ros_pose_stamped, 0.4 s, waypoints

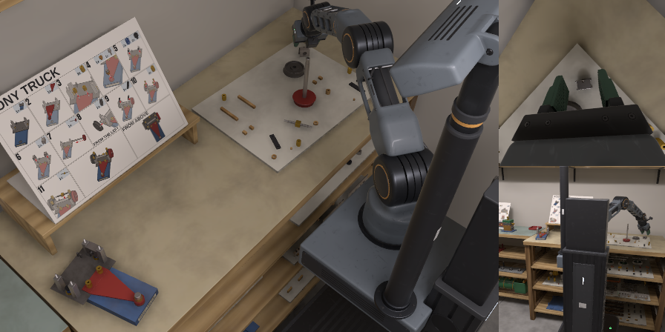R 641 -389 70, 45 -35 -82, -61 -79 0, 50. Base. Camera -237 817 1186, 44 -48 -76, -73 -68 0
pose: {position: {x: 0.6407, y: -0.3888, z: 0.0701}, orientation: {x: 0.904, y: -0.307, z: 0.281, w: 0.096}}
gripper: {position: 0.0504}
base: {forward: 0.0000, left: 0.0000, turn_left: 0.000}

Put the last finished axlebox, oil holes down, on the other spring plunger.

pose: {position: {x: 0.6421, y: -0.3887, z: 0.0410}, orientation: {x: 0.904, y: -0.306, z: 0.282, w: 0.097}}
